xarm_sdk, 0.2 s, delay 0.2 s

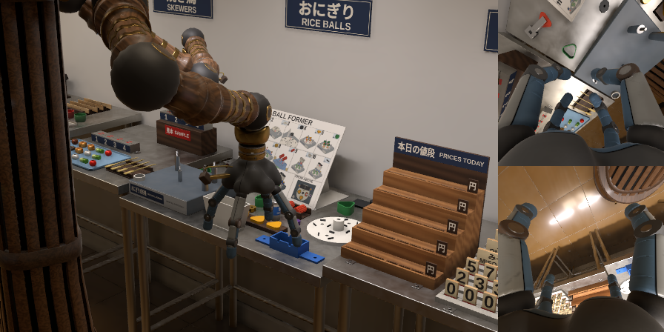R 300 -444 241, 0 0 -100, 77 64 0, 195, tips 0 -110 179, 109 0 179, 0 109 179, -109 0 179. L 568 516 249, 0 0 -100, 18 -98 0, 59, tips 0 40 179, 39 0 179, 0 -39 179, -39 0 179. Base. Camera -353 -1690 883, 44 84 -33, 89 -46 1
right.set_servo_cartesian([300.0, -444.0, 240.8, -179.7, 0.0, 129.7])
right.set_gripper_position(850)
right.move_thumb(0.0, -109.6, 178.9)
right.move_index(109.4, 0.0, 179.0)
right.move_middle(0.0, 109.4, 179.0)
right.move_ring(-109.4, 0.0, 179.0)
left.set_servo_cartesian([567.9, 516.2, 248.7, 179.9, -0.2, 10.2])
left.set_gripper_position(257)
left.move_thumb(0.0, 39.6, 178.8)
left.move_index(39.1, 0.0, 178.7)
left.move_middle(0.0, -39.2, 178.6)
left.move_ring(-39.2, 0.0, 178.6)
base.move(0.0, 0.0, 0.0)

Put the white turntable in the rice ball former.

right.set_servo_cartesian([300.1, -445.3, 239.9, -179.8, -0.1, 129.7])
left.set_servo_cartesian([568.1, 514.7, 249.2, 180.2, -0.2, 10.2])
left.set_gripper_position(258)
left.move_thumb(0.0, 39.3, 179.0)
left.move_index(40.1, 0.0, 179.3)
left.move_middle(0.0, -39.5, 178.7)
left.move_ring(-39.5, 0.0, 178.7)
base.move(8.6, -11.3, -10.4)
